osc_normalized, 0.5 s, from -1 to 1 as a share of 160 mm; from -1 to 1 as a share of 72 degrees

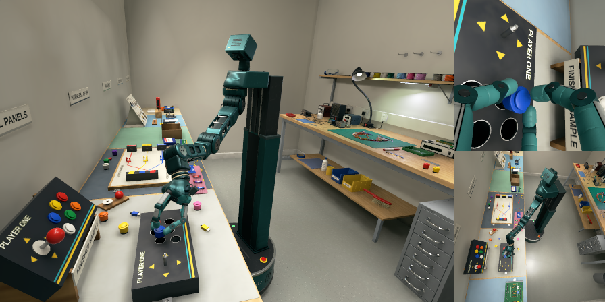R 625 516 105, 66 48 -58, 74 -53 41, 25, tips 0 -25 152, 9 5 147, -22 13 152. Base. Camera 743 1122 553, -46 -82 -33, -88 48 4

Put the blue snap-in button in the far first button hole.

[0.000, 0.004, -0.105, 0.000, 0.000, 0.000, 0.86, 0.000, 0.000, 0.000, 0.000, 0.000, 0.000, 0.000, 0.000, 0.000, 0.000, 0.000, 0.000]
